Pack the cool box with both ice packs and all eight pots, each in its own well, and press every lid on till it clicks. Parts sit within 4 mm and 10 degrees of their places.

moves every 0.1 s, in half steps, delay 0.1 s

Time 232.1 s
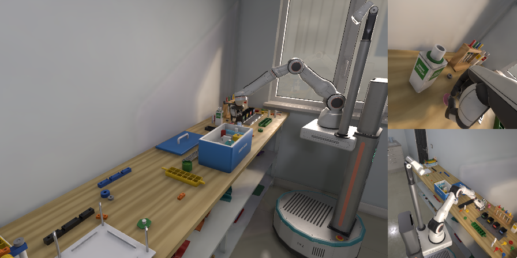C521 R584657722500600507502493600000t524552654i526580657m509563594r486559584l469558576e674536663

R502394499503480503500t501503499m500500501
R498382506505472504500
R486388519505468505500t501504498i501496498m500501500r500501499
R462424545503468505500m500501498r500501498l500501498
R439458570503466505500t501505498i501495498m500501497r500501497
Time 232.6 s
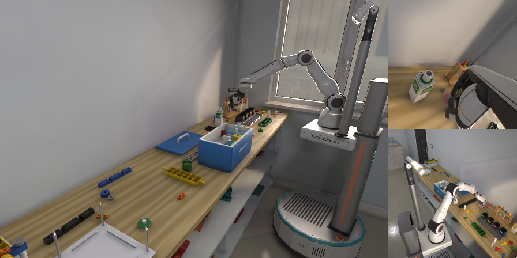C521 R581629725494599510480489597000t525552655i526580657m510563594r486559584l469557576e686524663

R427484583504466507500i501494497m500501497r500501497l500501497
R424496587504466509500t501506497m500500497r500501497l500501498
R424510585504466509500r499502498
R432526580503468511500
R453556557503472511500
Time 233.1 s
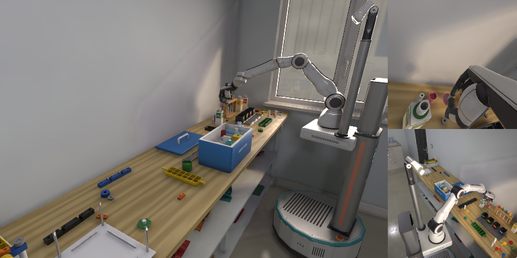C521 R561628746488599509451486586000t525552655i526580657m510563590r486561580l469559573e678536676

R477580531501478511500
R493576510502488509500
R499556504
R500528500501498504500
R502510499t500505498i501495497m500501499r500500499l501500499
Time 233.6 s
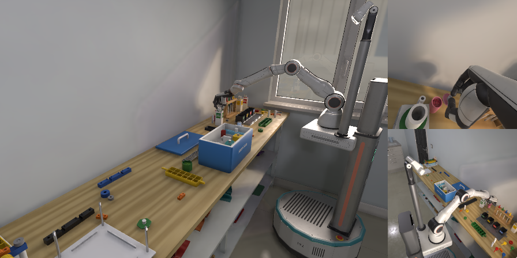C521 R555645753482598508440483578000t525552654i526580657m510563590r485561580l468559573e674544681

R504500501
Rt500503499i500497499m500500501r500500501l501500501
Rm500499503r500499503l501499502
Rm500499504r500499503l501499503
Ri501497498m500499504r500499503
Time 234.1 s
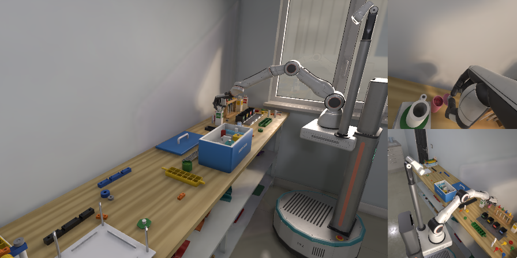C521 R555645753481598508440482578000t525552655i526580658m510564590r486561581l469559573e675544681

hold
hold
Rl501499501
hold
hold
R491506495495512495500t501505498i501495498
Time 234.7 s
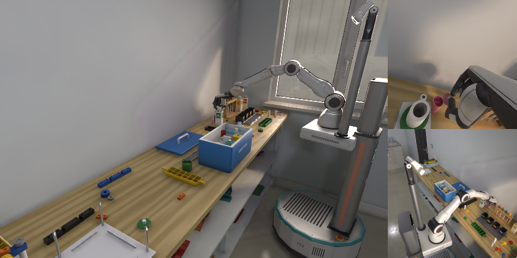C521 R555645753481598508440482578000t525552655i526580657m510563594r486559584l469557576e674544681

R480516490490522491500t501507496i501493496m500500499r500500499l500501499
R477522485490522491500t501508496i501492496m500501497r500501497l500501498
R484520489492518492500t502510495i502490494l500501497
R490516491495512496500t502512495i502489494m500501497r500501497l500501498
R497518495t502513494i502487493
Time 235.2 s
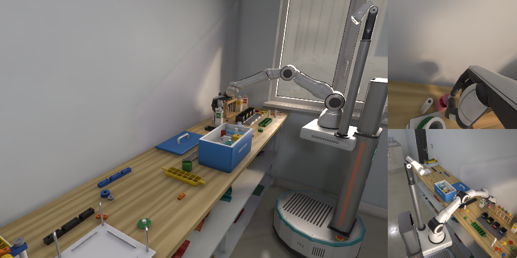C521 R551650750488599503452492587000t525552655i526580657m510563592r486560582l469558574e668553681

R502514501500500500500t502515493i503486492m500500498
R504516501t501511494i502489494r499501498l501501499
R502520501t501507496i501493496m500501498
R504530501t501508496i500492496m500501499
R504536501t502510495i502491495
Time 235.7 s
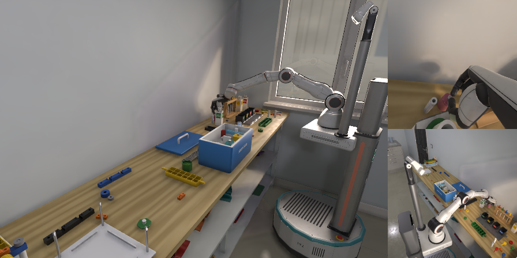C521 R550654750488599502453492588000t524552654i526579656m510564588r485561579l469560572e666557681

R506542500t501512496i502489495
R506540500t501514495i502488495l500499500
R506536500t502516495i503487495
R506516500t502517494i503485494
R506494500i502485493
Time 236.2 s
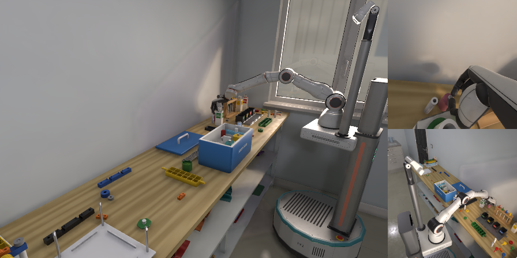C521 R550655750487599502453492588000t525551653i527579655m510565588r485561579l468559572e666557681

R505482497
R504472499t502517492
R504472499t502515492i503486492
Rt502513493i503488493
Rt501509496i502492496l501501500
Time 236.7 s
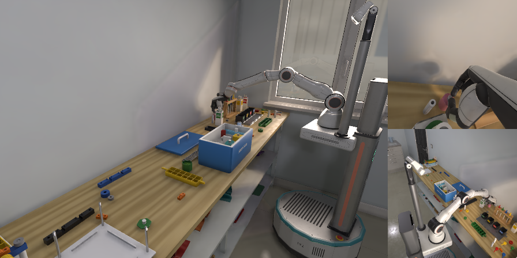C521 R550651750488599502453493588000t524552655i526579657m510565588r485561579l468559572e667555681

Rt501505497i501495497l501500500
Rt501504498i500496498m500499503r500499502l501499502
Rm500498505r500499504l502498503
Rt500504498m499498506r500499505l502498504
hold
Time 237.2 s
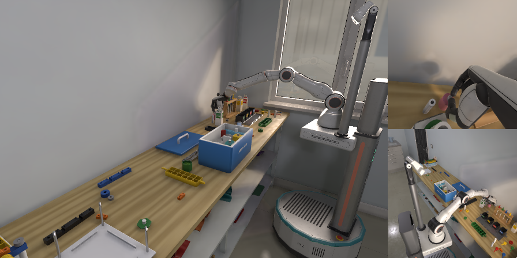C521 R551651750489599502453493588000t524552655i526579657m510563592r485560582l469558574e667555681

R502490501m500500503r500499502l501500502
R502464501m500500501
R504432499
R504396499
R505378495
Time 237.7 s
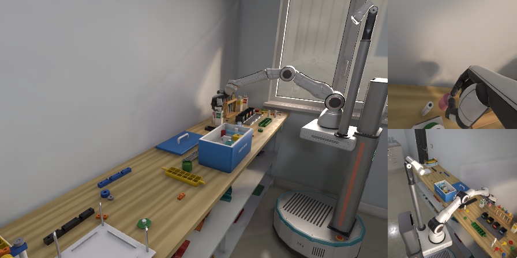C521 R551641750489599502453493588000t524552655i526579657m509562595r485559585l470557577e669550679

R503366488
R503372468
R504396433m500500501r500500501
R503426399l501500501
R503460378m500500502
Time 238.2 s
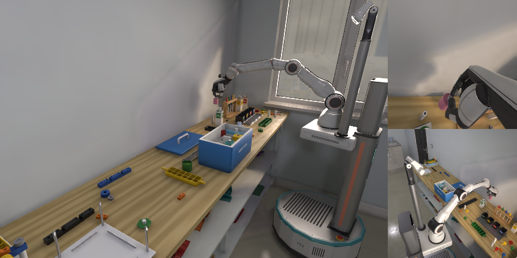C521 R551610740488599502453492588000t524552655i526579657m509562596r486559585l470557577e675537671

R505486371501496498500
R504500366499482498500
R505500371499466498500
R506500377501454496500
R505498379501446496500
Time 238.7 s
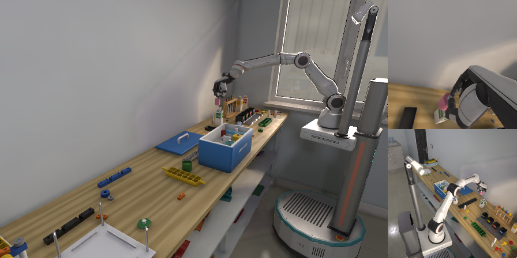C521 R551607706489599501439492579000t524552655i526579657m509562597r486559586l470557578e683526659

R504498383499442498500
R505500387499440498500
R505500393501440498500
R503498393500438500500
R504498397498440499500t501505498i501495498m500500499r500500499
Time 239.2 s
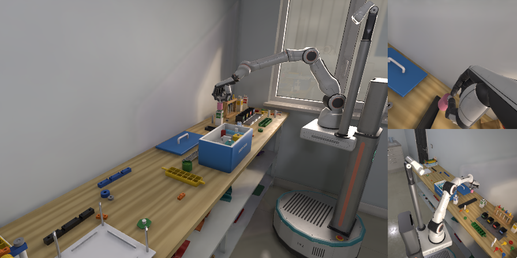C521 R551607675492600499407493536000t524552655i526579657m509562597r486559586l470557578e689520654

R504498404498442499500i501494497m500500498l500500499
R502498403498442499500t501506497m500501497r500500498l500501498
R503498401499440502500t501507497m500501497r500501497l500501498
R504498397499438502500i501493496m500501497r500501497l501501498
R505500395498438499500t500508496i501492496m500500497r500501497l501501498
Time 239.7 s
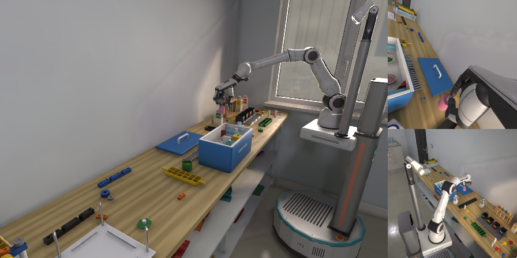C521 R551607651494600498401494487000t524551655i526579657m509563594r486559584l469558576e688521652

R503500393498438499500
R502500390498440501500t501509496m500501498r500501498l500501498
R503500385498442501500
R504500383499444502500
R504500383499450502500
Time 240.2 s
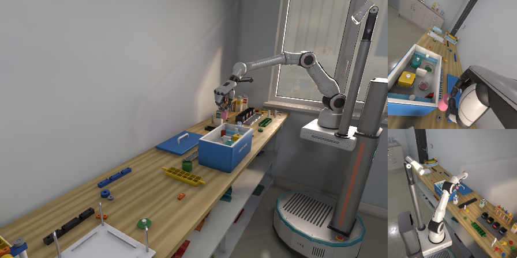C521 R551608619495600496427494432000t524552655i526579657m509564590r486561580l469560573e677530646

R506500391498458499500
R506502412498472499500i502492495m500500499r499500499
R503504437496486499500
R504500464
R503500488498498501500
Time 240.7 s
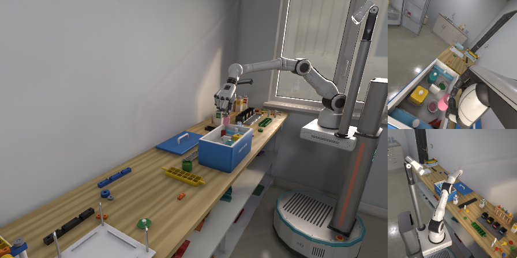C521 R551608596497600495448494415000t524552655i526579657m509564590r485561580l469560573e670538640

hold
R502498501
hold
hold
hold
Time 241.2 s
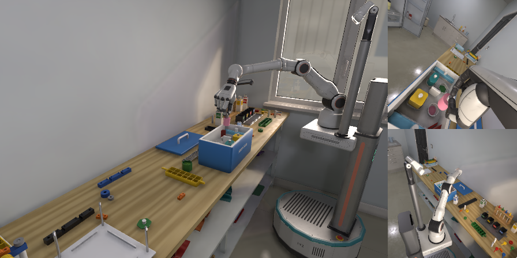C521 R551608595496600494448493415000t524552655i526579657m509564589r485561580l469560573e670538640

hold
hold
R502512499
R503528497500502500500
R503546497
R504556499498500499500
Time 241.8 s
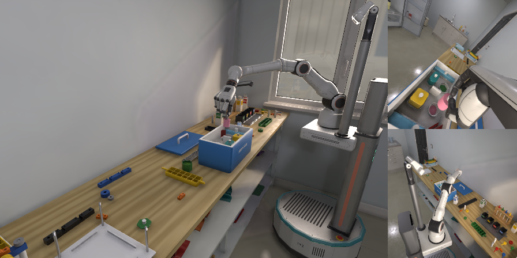C521 R551613595496600494447493415000t524552655i526579657m509564589r485561580l469560573e669539640

R504558501t501507496i501493496r500501499
R502554501t500505498i500495498m500500499l500500499
R502538501t500504498i500496498m500499500l501500500
R504524499m500499501r500500501
R504508501t501504498l501499501
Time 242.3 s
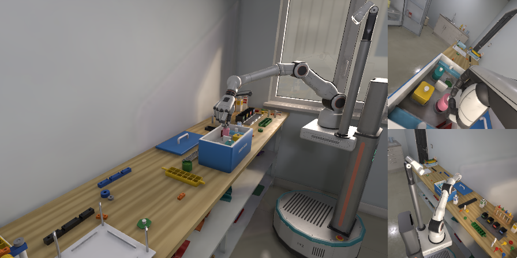C521 R551627595497600494448493415000t523552655i526579657m509564589r485561579l469560572e667542640

Rm500500501r500499501
Rm500500501l501499501
hold
Rm500500501
hold
R502498499
R502500499502500501500
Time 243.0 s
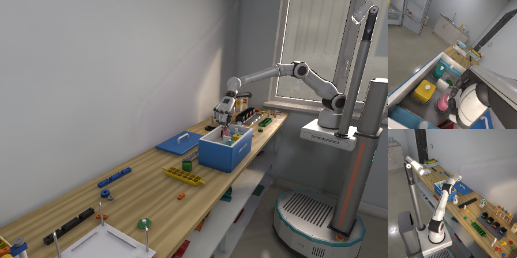C521 R551628595497600494448493415000t524552655i526579657m509563591r486560581l469558573e667542640

R502504499
R502508499
R502510501
R504510501
R504508501
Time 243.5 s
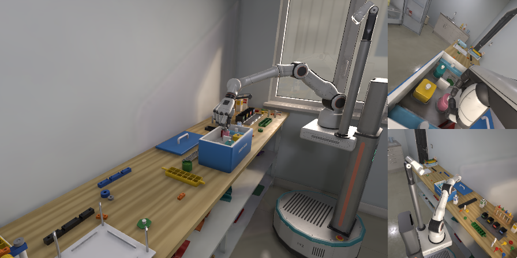C521 R551630594497600495448494415000t524552655i526579657m509563591r486560581l469558573e667543639

R504508501
R502508501
R502510501
R504508501
R504508499
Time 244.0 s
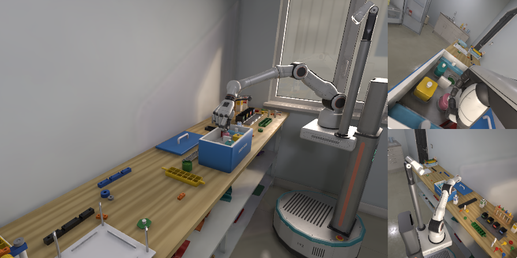C521 R551633595496600494448493415000t524551655i526579657m509563591r486560581l469558573e666544639

R502496499t501505498i501495497
R504496499m500501499r500501499l500501499
hold
Rm500501498
hold
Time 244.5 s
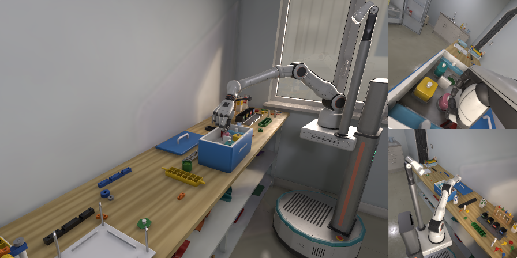C521 R551633595497600495448494415000t524551655i526579656m509564590r486561580l469559573e666543639

hold
Rt501503499i501497499
Rt500501500i500499500
Rt500499500i500501500m500500501
Rt500498500i500502500
Rt500497500i500503500
Rt500497500i499503500
Rt500494500i499507500m500498505r500498503l500499502
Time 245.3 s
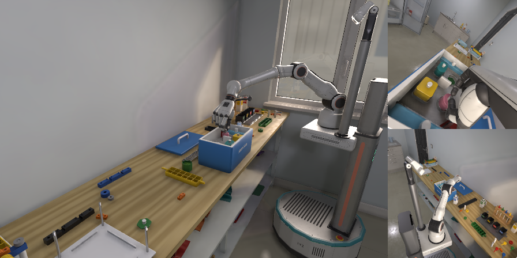C521 R551633594497600495448494415003t524549655i526582657m509564590r486561580l469559573e666543639

Ri499507500m500498510r500499505l500499505
Rm500498511r500499505l501498505
Rt501499500m500500508r500498509l502496505
Rm500500503l501498505
Rm500500503r500499506l501498504
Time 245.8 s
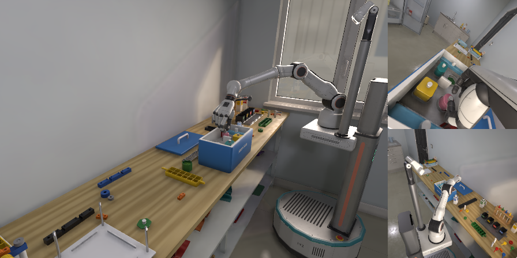C521 R551633594497600495448494415011t524544655i525589657m509562602r486558589l470555579e666543639

Rl501500503
Rm500500503r500500502l501500502
R502490499l500501502
R502468494
R499452487499508502500
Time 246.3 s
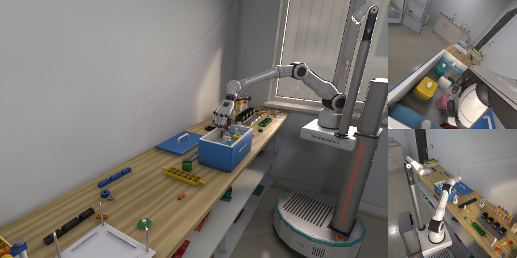C521 R551632594497600494448494415010t525544655i525589657m509562605r486558594l470555584e667543639

R499458483499530502500
R498472479500550500500
R498482479500554500500
R497488481499552502500
R497494481499544502500
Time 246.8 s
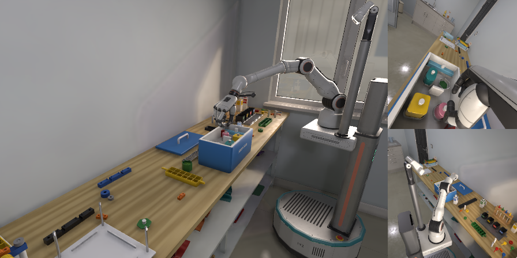C521 R550624590496600495424494435010t525544655i525589657m509562605r486558594l470555584e673535636

R497494481501536502500
R497496487501522502500
hold
hold
hold
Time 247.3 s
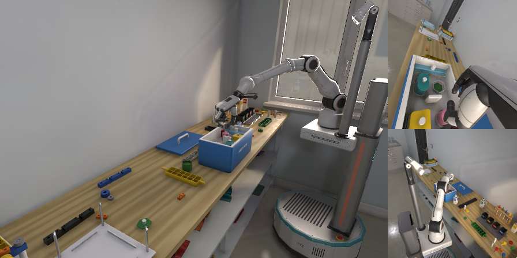C521 R548623587494600496410493457010t525544655i525589657m509562605r486558594l470555584e677532632

hold
B500503500
B498508500
B497515500
B496522500
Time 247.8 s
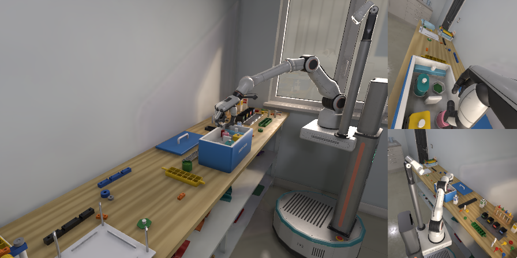C521 R547623584493600496410493457010t525544655i525589657m509562605r486558594l470555584e675532629

B495528501
B493534501
B492540500
B491545500
B490550501
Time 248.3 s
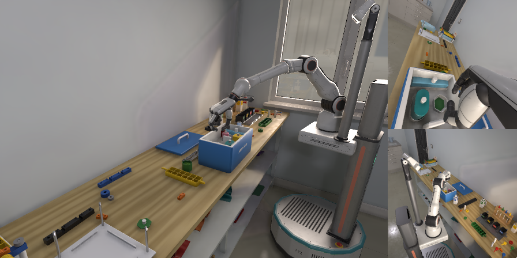C521 R536623567493600497410493457010t525544655i525589657m509562605r486558594l470555584e665532612

B489555501
B489559501
B488564501
B487567501
B487568501
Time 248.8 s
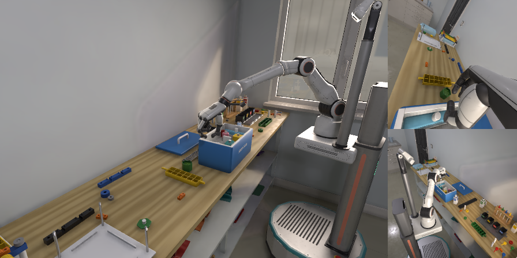C521 R520623541493600497410493457010t525544655i525589657m509562605r486558594l470555584e651532590

B487569501
B486570501
B486571501
B486572501
B486572501
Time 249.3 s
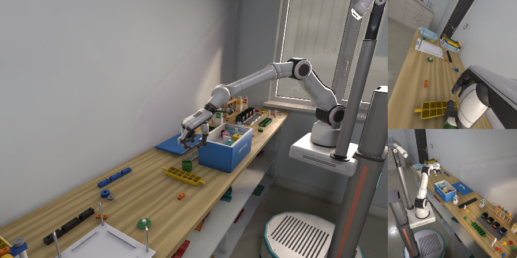C521 R498623504493600497410493456010t525544655i525589657m509562605r486558594l470555584e626532550

B487569501
B487567501
B487566501
B488563501
B489559501
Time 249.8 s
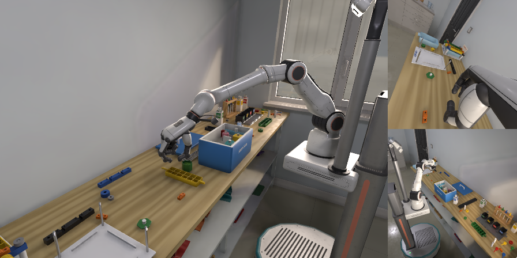C521 R478623472494600497411493456010t525544655i525589657m509562605r486558594l470555584e607532518

B490553501
B490549500
B491544500
B493539501
B494533501
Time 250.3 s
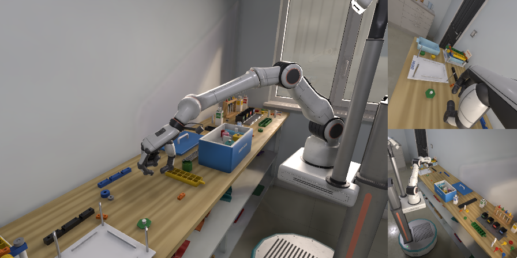C521 R465623449494600497411493456010t525544655i525589657m509562606r486558594l470555584e593532496

B495527500
B496520500
B497513500
B498507500
hold
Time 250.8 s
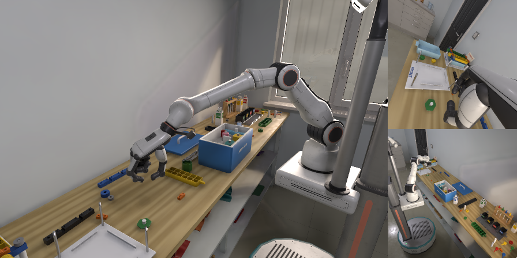C521 R460623440494600497411493456010t525544655i525589657m509562606r486558594l470555584e588532487

hold
hold
hold
R494520500500502500500
R485544502500506500500t500503499i500497499m500500499r500500499l501500499
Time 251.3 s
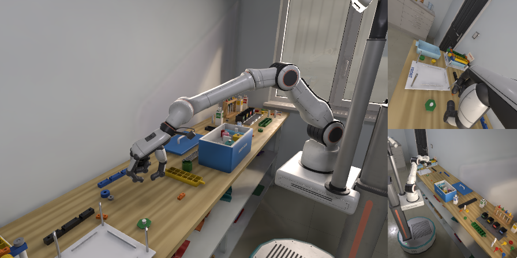C521 R459624441493600497410493456010t525544655i525589657m509562605r486558594l470555584e587533487

R487560503500516500500t500502500i500498500m499500500r500499500l501500500
R494558500500526500500t500503499i500497499m500500499r500500499
R499558498499532502500t500501500i500499500m500500501r500500501l500500501
R500560500501532502500t500501499i501498499m500501500r500500499l500500499
R500558500501532502500t500500501i500500501m500501501r500500501l500500501
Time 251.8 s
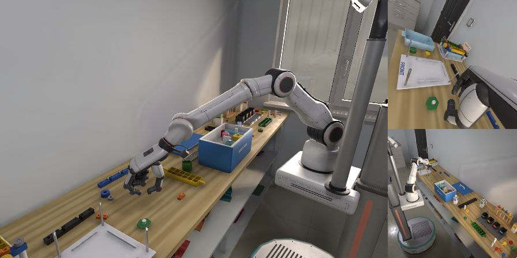C521 R456641441494600498403494477006t525547654i525587656m509561605r486557594l470555584e583538483

R501556498501530502500
R501554498501520502500l500500501
R502546499502510501500
R502524501
R501506502i500500499r500500499
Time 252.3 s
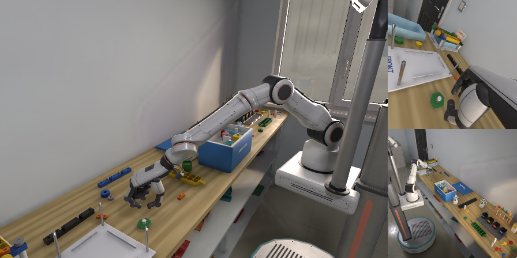C521 R456654441494600500400494493007t525546655i525587657m509562605r486557594l470555585e580544479

R501496502499500502500
hold
hold
hold
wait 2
R503510488
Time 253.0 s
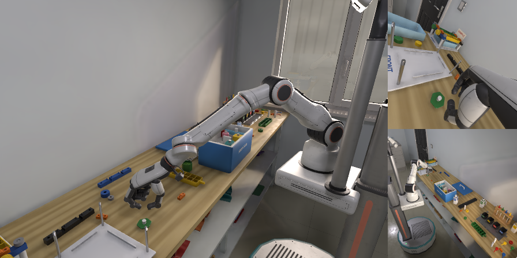C521 R456654441493600499401493493007t525546655i525587656m509562605r486557594l470555585e580544479

R505522476500502500500
R504532472
R502532478
R504530487
R504526495
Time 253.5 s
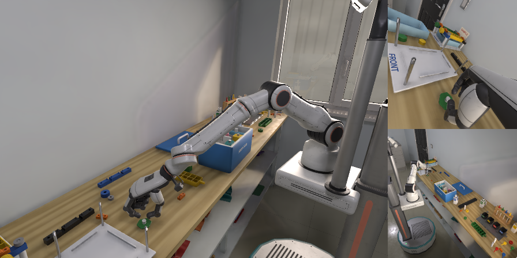C521 R456662435493600500400493494007t525546655i525587656m509562605r486557594l470555585e578549476

R502514501
R502504501
hold
Rt500503499i500498500
Rt499505499i500495500
hold
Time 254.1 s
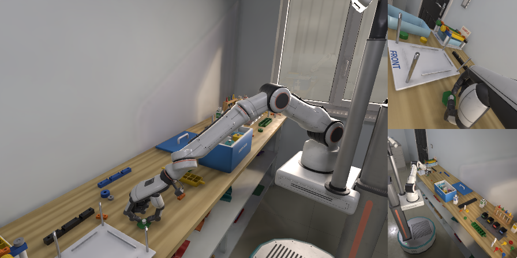C521 R456665435493600500400493494005t525548655i525586656m509562605r486557594l470555585e577550475

Rt500503500i501495500
Ri500495500
Rt500499500i500499500
Rt500501499i500498498m500500498r500500498l501500498
Rt501502498m500499495r500500496l501500496
Rt501504498i501496498r500500496
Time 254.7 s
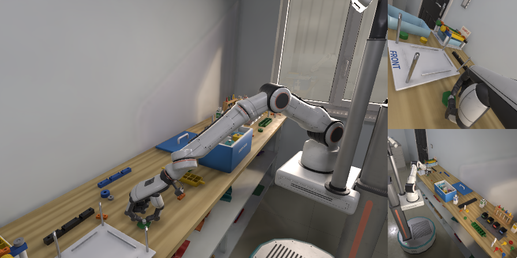C521 R456664435493600500400493494000t524551654i526582656m509562603r486557592l470555583e577550475

R502492501m500500495r500500496l501501496
R502486501t500503499m500500496r500501496
R504480501m500500496l500501497
R504480501t500503499m500501497r499501497l500501498
R502484501t500504499i500497499m500501497r499501497l500501497
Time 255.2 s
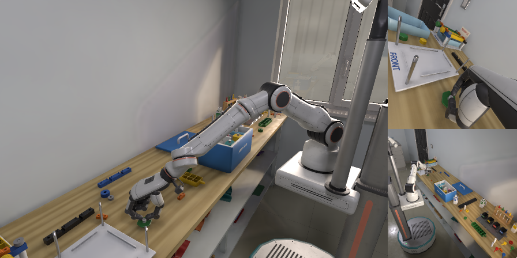C521 R456661435493600500400493494000t524552654i526580656m509562596r486558586l470557578e578549476

Rt501505499i501496499m500501496r499501497l500501497
Rt501505498i501495498m500500496r500501497l500501497
Rt501506498m500501496r500501497l500501497
R502492501500502500500i501494498r500501497
R502470501500504500500m500501498r500502498
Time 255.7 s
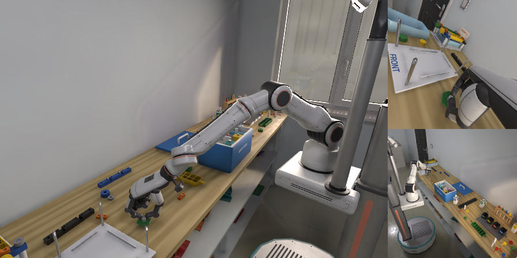C521 R456661435493600500400493494000t524552654i526580657m509563591r486559581l469559574e578548476

R504442501500508500500l500501499
R505412504500520500500
R508392508500536500500
R514384518500546500500
R520390533501550498500
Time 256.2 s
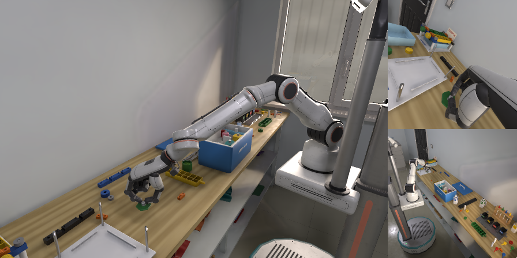C521 R457641436493600500401493514000t524552655i526580657m509564589r486561580l469560572e583541475

R527404553502554499500
R533424567502558499500
R539446582502560499500
R543464589502560499500
R544480594503560497500
